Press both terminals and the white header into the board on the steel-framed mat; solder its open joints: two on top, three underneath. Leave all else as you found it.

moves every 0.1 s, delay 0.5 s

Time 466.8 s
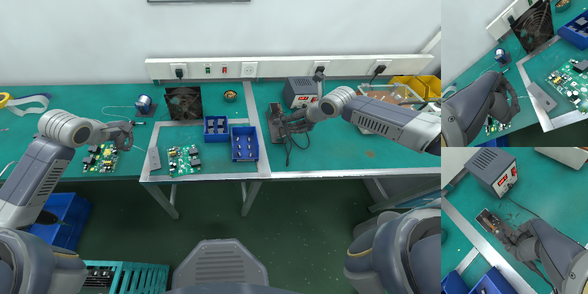C554 R565628375435569532575553540007t526538624i521564626m502557627r488551621l473554609e616558282 L420621341505600497509497400000t518460607i519450608m507455564r490458557l478459552e382598254 E498554

R499509499e498505503
R500508499t496524489i499485495m501492496r500498499l500499500e498504503
R501505499t498509497i500495499m500498499r500499500l500499500
Rt499500500i500501500m500501500r500501500l500501500
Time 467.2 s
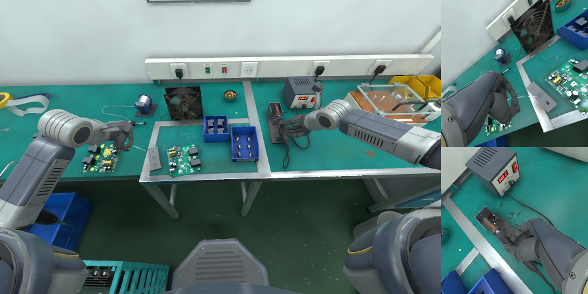C554 R565633375433566535573552543006t526539624i521564626m502556627r488551620l473554609e617562280 L420621341505600497509497400000t518460607i519450608m507455564r490458557l478459552e382598254 E498554

R501504499t499499500i500503500m500503500r500503500l500503500
Rt498498499i500504500m500505500r500505500l500505500
Rt498498499i500505500m500505500r500505500l500505500
Rt492489500i500511500m500514499r500514501l500511500
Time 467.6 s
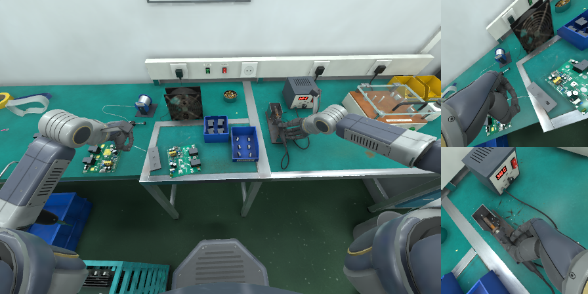C554 R565636375433565535573552544007t527538624i521563626m502556626r488550620l473554609e617564281 L420621341505600497509497400000t518460607i519450608m507455564r490458557l478459552e383598254 E498554

Rt488483500i500512500m501515499r500518501l500514501
Rt486484499i500507499r500515501
Rt492493500i500499500m501505500r500509501l499510500
R500499499t498501501m501501500
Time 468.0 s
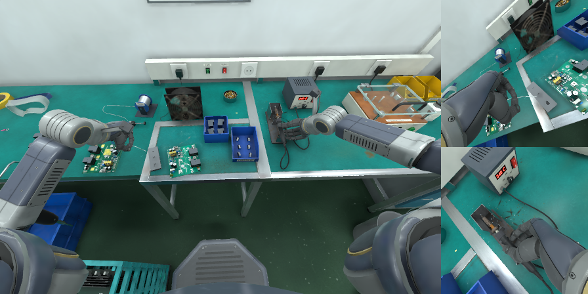C554 R565637375433565535573552544015t529533624i521566626m502559626r488554620l473557609e616564281 L420621341505600497509496400000t518460607i519450608m507455564r490458557l478459552e382598254 E498554

Rt501503501r500502500
hold
Rl500501500
Rt500501500
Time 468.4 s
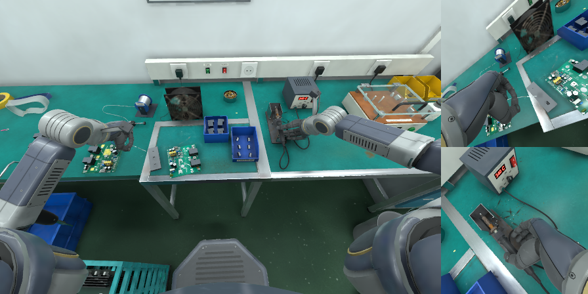C554 R565637375433566535574552543044t515516623i521577625m503574625r488572621l473571610e616564281 L420621341505600497509497400000t518460607i519450608m507455564r490458557l478459552e382598254 E498554

hold
hold
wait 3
R501498499
R505494496
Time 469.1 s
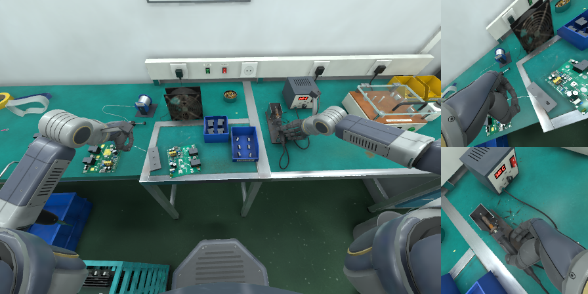C554 R565637374433566535574552543041t515519624i521574626m504575626r488575621l472577609e616564281 L420621341505600497509497400000t518460607i519450608m507455564r490458557l478459552e382598254 E498554

R511489493
R514485492
R515484491
R513486492
R510489494e504491491
hold
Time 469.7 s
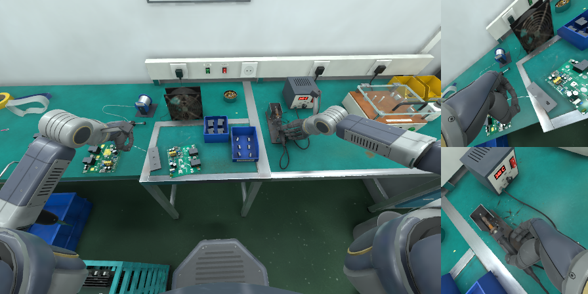C554 R566636374433566535574552543040t515519624i521574626m504575626r488575621l472577609e618563278 L420621341505600497509496400000t518460607i519450608m507455564r490458557l478459552e382598253 E498554

R501498498
hold
hold
hold
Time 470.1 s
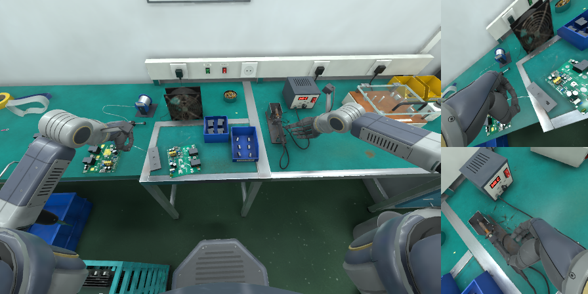C554 R572630371433566535574552543040t515519625i521574626m504575626r488575621l472577609e620559273 L420621341505600497509497400000t518460607i519450608m507455564r490458557l478459552e382598254 E498554

Rt500497501i499505501m500495498r500499500
Rt500487501i498515501m501482487r500488495l501494499
Rt500477500i496524499m502471467r501470477l504477491
Rt500474498i495525497m502476459r502468457l507463470
Rt500481497m502489466r501482455l505471456
Rr501495473l502487464
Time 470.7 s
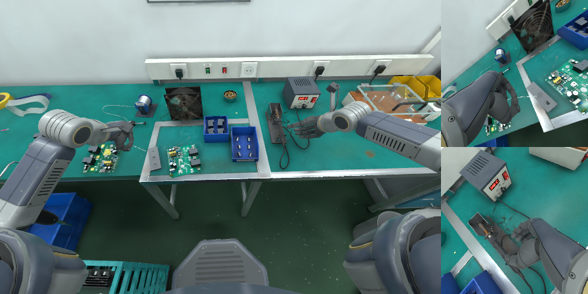C554 R573629370433566535574552543040t515519625i521574626m504575625r488575621l472577609e620558273 L420621341505600497509497400000t518460607i519450608m507455564r490458557l478459552e382598254 E498554

Rm500500492l500499481
Rr500500498
Rt500502501i500499500r500500496l500501497
R503494498t500515502i500491502
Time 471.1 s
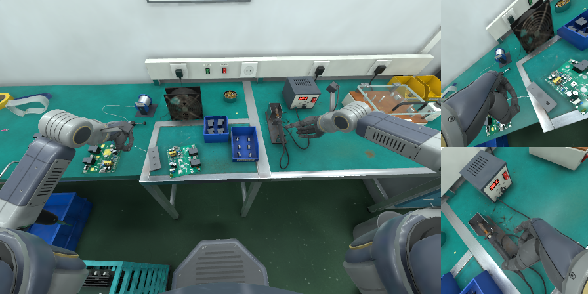C554 R573629370433566535574552543065t515494625i516602625m506544587r489541587l478544589e620558273 L420621341505600497509497400000t518460607i519450608m507455564r490458557l478459552e382598254 E498554

R507485496t500517501i500488501
R508477494501498497500t500513500i499485501
R504473492501494493500t500509499i500488500e501478494
R496477493501492490500t500514500i500488500
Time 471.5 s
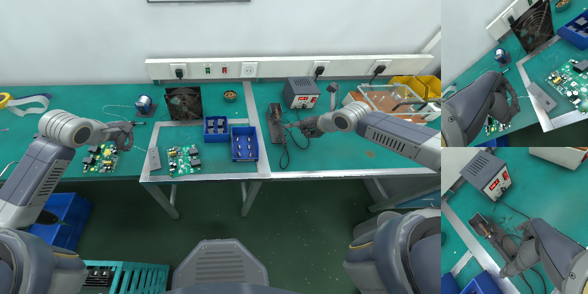C554 R573629370433566535574552543072t515488623i515606624m506544574r490540570l479538561e620558273 L420621341505600497509497400000t518460607i519450608m507455564r490458557l478459552e382598254 E498554

R488486496502490487500t500516500i500488500
R484493497502489486500t500513500i500488500
R483494498502488486500t500504500
R484494497501489486500t501503499i501494499r500500499l501500499e491482515
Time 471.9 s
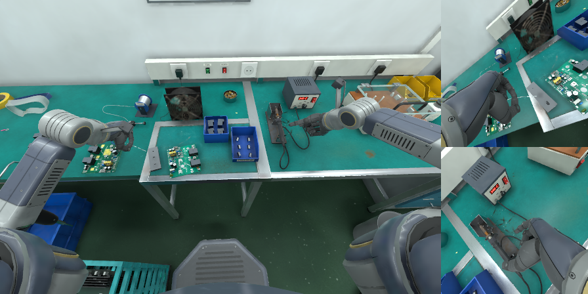C554 R575622368434567534574549545047t515505624i515590625m506544574r490540566l478539560e621552270 L420621341505600497509497400000t518460607i519450608m507455564r490458557l478459552e382598254 E498554

R483494497501489486500t501500500i500496500l501500500e491489516
R482493497502489486500t500502500e494498513
R482494497502489486500t500505499i500494499m500500499l500500499e495505513
R483495497502489486500t499502500i499499500m500500501l500500501e495506513
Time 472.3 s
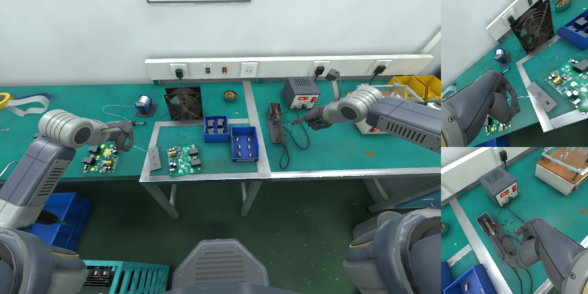C554 R571617366444579526574534558023t515521624i515575625m506544574r490540566l478539560e619545274 L420621341505600497509496400000t518460607i519450608m507455564r490458557l478459552e382598254 E498554

R483494497502488486500t500505499i500494499m500500499l500500499e492501515
R483494497501488485500t501512498i502487497m500500497r500501498l500500498e492501516
R483494497502489486500t500502500i500497500m500500501r500501500l501500500e491503516
R483495496502489486500t499495501i499506501m500500502r500500501l500500501e490501516
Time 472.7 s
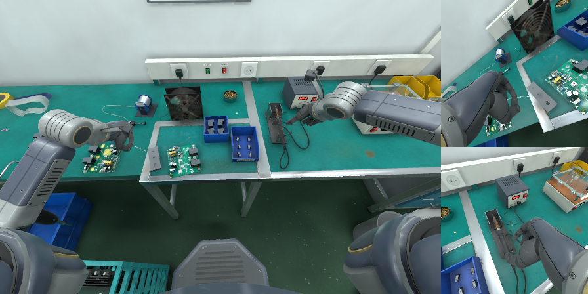C554 R565615366456588520570519569020t516522624i515571625m506544574r490540566l479539559e616542278 L420621341505600497509497400000t518460607i519450608m507455564r490458557l478459552e382598254 E498554

R483495496502489486500e488499517
R481495496501489486500l500500501e490504517
R479496495501488487500e487503518
R472499492501487488500
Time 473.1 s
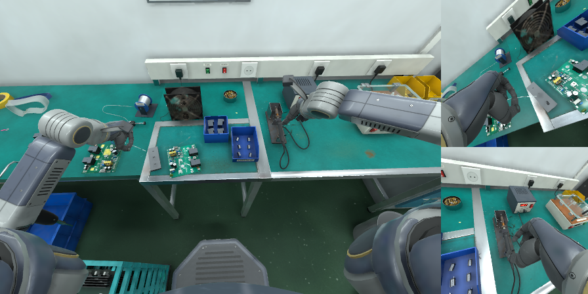C554 R557613364476596516557501582005t516532623i516560623m506544572r490540565l479539558e613544286 L420621341505600497509497400000t518460607i519450608m507455564r490458557l478459552e382598254 E498554

R464502487500485490500
R457505484498485494500e477500523
R454507482497486497500e476501523
R452508481496486499500e476504522
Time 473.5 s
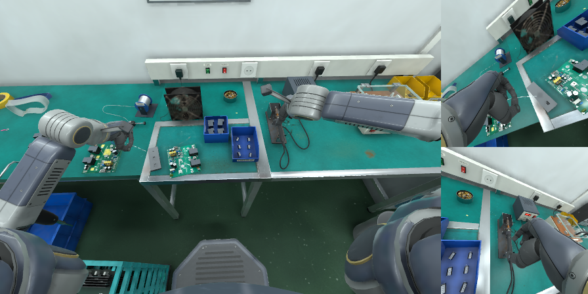C554 R550611363494599515541489590017t515524624i515569625m506544574r490540566l479539559e608544293 L420621341505600497509497400000t518460607i519450608m507455564r490458557l478459552e382598254 E498554

R452509480495487500500e476506521
R452510480495487501500e474507520
R452509481496487501500e470509520
R453509481496487500500e468510519
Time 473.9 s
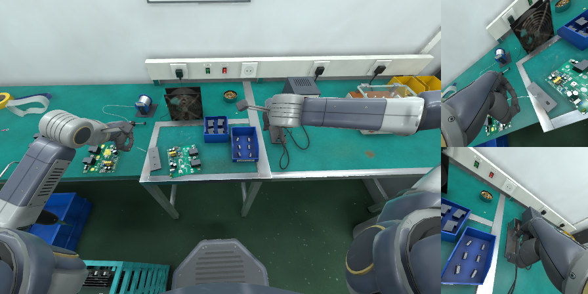C554 R534612358503599514519486597017t515524624i515569625m506544574r490540566l479539560e598543303 L420621341505600497509497400000t518460607i519450608m507455564r490458557l478459552e382598254 E498554

R453509481496486500500e468509517
R453512482496487501500e467511515
R454515483497489501500e464513514
R461520488498493500500e465517511
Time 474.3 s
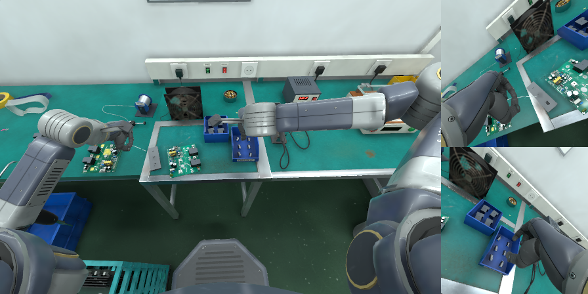C554 R512616349501600508499492600017t515524624i515569625m506544574r490540566l479539560e586546312 L420620341505600497509497400000t518460607i519450608m507455564r490458557l478459552e382598254 E498554

R470523493499496500500e470518508 Le498499501
R478522497e477516506
R485517499
R491514498
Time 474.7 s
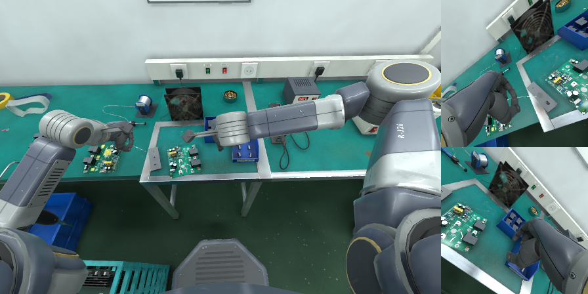C554 R491622342500600502479498598017t515524624i515569625m506544574r490540566l479539560e571551319 L420621341505600497509496400000t518460607i519450608m507455564r490458557l478459552e383598253 E498554

R497511499
R500507499
hold
hold
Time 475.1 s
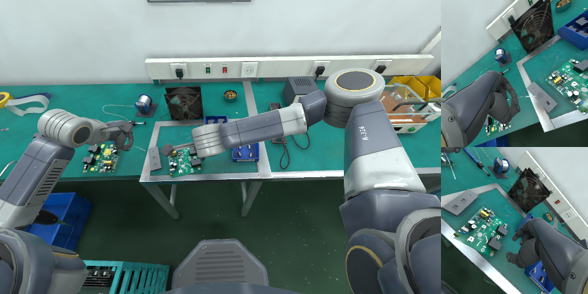C554 R479631339501600500474500596017t515524624i515569625m506544574r490540566l479539560e560558322 L420621341505600497509497400000t518460607i519450608m507455564r490458557l478459552e382598253 E498554

hold
hold
R499506498500500501500
R498512497
